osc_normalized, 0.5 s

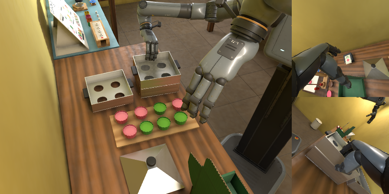R 231 -609 93, 34 24 -91, 38 85 36, 23, tips 17 27 124, 25 66 124, 6 65 124, -14 66 121. L 602 -79 471, 0 0 -100, -100 0 0, 96, tips 17 13 122, 29 -106 123, 6 -107 125, -18 -107 121. Base. Camera 948 88 840, -48 -49 -72, -72 70 0

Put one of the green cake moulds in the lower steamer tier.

[0.001, -0.001, 0.369, 0.000, 0.000, 0.000, 0.53, 0.000, 0.000, 0.000, 0.000, 0.000, 0.000, 0.000, 0.000, 0.000, 0.000, 0.000, 0.000, 0.000, 0.000, 0.000, 0.000, 0.000, 0.000, -1.00, 0.000, 0.000, 0.000, 0.000, 0.000, 0.000, 0.000, 0.000, 0.000, 0.000, 0.000, 0.000, 0.000, 0.000, 0.000]
